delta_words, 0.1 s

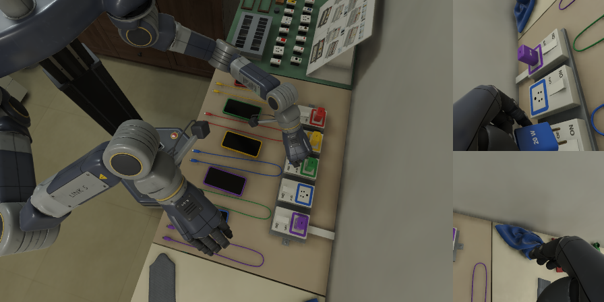R -60 541 62, 0 100 0, 69 0 -72, 96, tips 15 -12 123, 21 106 124, 4 106 125, -13 107 122, -28 104 102. L 204 803 286, 34 94 4, -14 1 99, 20, tips 15 -22 124, 15 -70 125, 6 -45 63, -10 -43 56, -22 -42 51. Base. Camera 920, -4 93 36, 100 4 0

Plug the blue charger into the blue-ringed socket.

R right 0 L right 8 down 3 near 42 cw 9 tipright 11 close 15t502474493i503525492m500501501r500500500l501501501 B500500500
